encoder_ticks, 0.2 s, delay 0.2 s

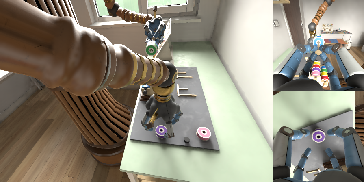R joints 64 75 -135 108 57 -55 -51, 484 -344 81, 0 1 -100, -38 93 1, 84, tips 0 -52 179, 51 0 179, 0 52 179, -51 -1 179. L joints -86 -42 57 110 126 -58 40, 440 33 338, -4 -100 -2, -71 1 71, 16, tips 0 17 178, 18 0 179, 0 -18 178, -18 0 179. Torso joints 542. Base. Camera 470 -690 602, -17 73 -66, 99 13 -11
2779,2907,512,3278,2691,1426,1464,84,0,-52,179,51,0,179,0,52,179,-51,-1,179,1065,1570,2701,3305,3479,1384,2506,16,0,17,178,18,0,179,0,-18,178,-18,0,179,542,0,0,2048

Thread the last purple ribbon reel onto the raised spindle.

2781,2884,510,3255,2680,1427,1454,76,0,-48,179,46,0,179,0,47,179,-46,0,179,1065,1570,2701,3304,3480,1383,2505,1,0,1,168,-6,0,164,0,3,166,5,2,165,542,0,0,2048
